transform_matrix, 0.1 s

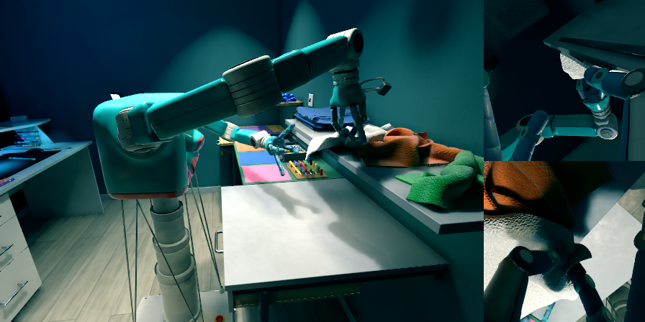R 583 -261 1137, 16 -3 -99, -98 9 -16, 2, tips 0 -6 121, 85 0 117, 0 9 122, -81 0 120. L 480 -22 1019, 39 -92 2, 89 38 -24, 50, tips 0 32 123, 92 0 112, 0 -31 123, -95 0 110. Base. Camera 267 -899 1298, 4 94 -33, 100 -5 -3
right matrix: -0.095 -0.982 0.161 0.583 -0.995 0.091 -0.029 -0.261 0.014 -0.163 -0.986 1.137; gripper: 0.002; thumb: 0.000 -0.006 0.121; index: 0.085 0.000 0.117; middle: 0.000 0.009 0.122; ring: -0.081 0.000 0.120
left matrix: -0.210 0.894 0.395 0.480 -0.107 0.380 -0.919 -0.022 -0.972 -0.236 0.016 1.019; gripper: 0.050; thumb: 0.000 0.032 0.123; index: 0.092 0.000 0.112; middle: 0.000 -0.031 0.123; ring: -0.095 0.000 0.110
base: 0.000 0.000 0.000

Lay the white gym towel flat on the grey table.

right matrix: -0.094 -0.982 0.161 0.583 -0.995 0.091 -0.028 -0.261 0.013 -0.163 -0.987 1.137; gripper: 0.000; thumb: 0.000 0.020 0.101; index: 0.086 0.000 0.117; middle: 0.000 -0.027 0.088; ring: -0.084 0.000 0.118
left matrix: -0.253 0.893 0.373 0.501 -0.207 0.327 -0.922 -0.041 -0.945 -0.311 0.102 1.014; index: 0.096 0.000 0.108; middle: 0.000 -0.032 0.123; ring: -0.097 0.000 0.108
